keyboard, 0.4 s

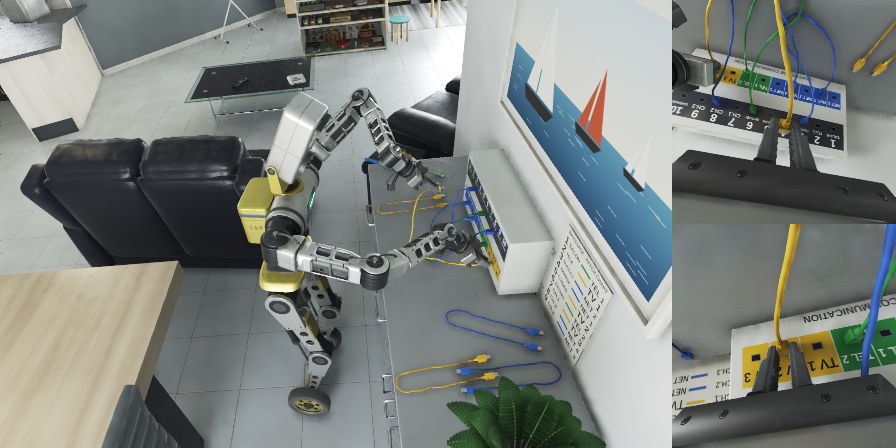R 391 1102 974, 70 71 0, -1 1 100, 15. L 250 936 1183, 73 69 -1, 0 2 100, 15. Base. Camera 2114, -7 67 74, 99 10 0

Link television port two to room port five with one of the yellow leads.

R> d16 x15 L> a4 r3 x15 B -1 0 -0.1
